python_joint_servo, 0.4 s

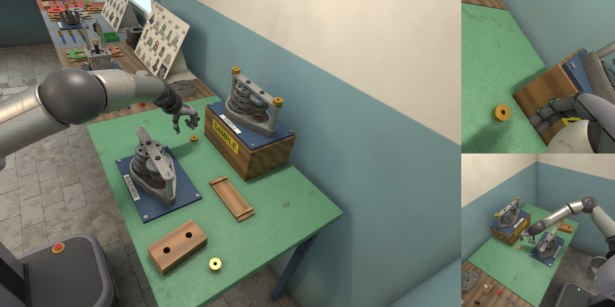R joints 121 21 45 89 87 40 -116, 601 -35 100, -1 -1 -100, 99 14 -1, 41, tips 13 12 105, 20 66 105, 6 66 105, -8 34 55. Torso joints 662. Base. Camera 301 -685 636, 46 59 -67, 84 -54 10
arm.servo_j([2.117, 0.368, 0.793, 1.552, 1.510, 0.690, -2.022])
arm.gripper.move(0.041)
arm.move_thumb(0.013, 0.012, 0.105)
arm.move_index(0.020, 0.066, 0.105)
arm.move_middle(0.006, 0.066, 0.105)
arm.move_ring(-0.008, 0.034, 0.055)
torso.move(0.662)
base.move(0.000, 0.000, 0.000)

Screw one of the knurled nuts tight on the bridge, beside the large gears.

arm.servo_j([1.883, 0.206, 0.844, 1.191, 1.585, 0.633, -2.208])
arm.move_thumb(0.012, 0.012, 0.105)
